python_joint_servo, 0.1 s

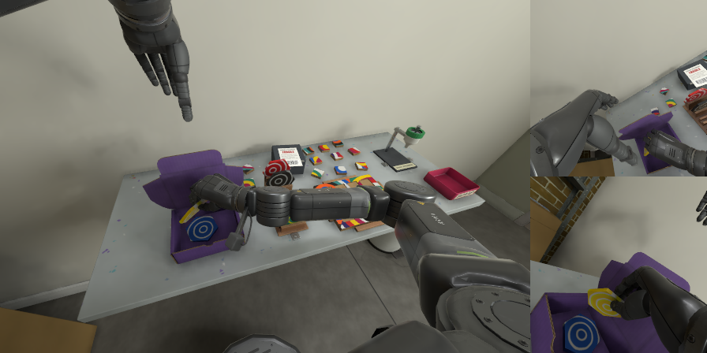R joints 60 43 -75 125 9 -40 59, 459 6 132, 45 42 -79, 58 54 61, 3, tips 16 38 125, 20 57 126, 4 56 125, -12 53 122, -27 52 109. L joints 124 12 -82 84 -96 97 -108, 475 -24 398, 0 0 -100, -100 0 0, 96, tips 15 12 123, 21 -106 124, 4 -106 125, -13 -107 122, -28 -104 102. Torso joints 290. Base. Camera 92 -31 545, 67 -27 -69, -36 -93 2
right.servo_j([1.039, 0.751, -1.304, 2.182, 0.160, -0.702, 1.038])
right.gripper.move(0.003)
right.move_thumb(0.016, 0.038, 0.125)
right.move_index(0.020, 0.057, 0.126)
right.move_middle(0.004, 0.056, 0.125)
right.move_ring(-0.012, 0.053, 0.122)
right.move_little(-0.027, 0.052, 0.109)
left.servo_j([2.163, 0.205, -1.429, 1.471, -1.678, 1.685, -1.890])
left.gripper.move(0.096)
left.move_thumb(0.015, 0.012, 0.123)
left.move_index(0.021, -0.106, 0.124)
left.move_middle(0.004, -0.106, 0.125)
left.move_ring(-0.013, -0.107, 0.122)
left.move_little(-0.028, -0.104, 0.102)
torso.move(0.290)
base.move(0.000, 0.000, 0.000)

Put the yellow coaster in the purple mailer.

right.servo_j([0.953, 0.745, -1.300, 2.134, 0.077, -0.634, 1.039])
right.gripper.move(0.000)
right.move_thumb(0.015, 0.056, 0.118)
right.move_index(0.020, 0.045, 0.122)
right.move_middle(0.005, 0.052, 0.124)
right.move_ring(-0.012, 0.050, 0.121)
right.move_little(-0.027, 0.053, 0.109)
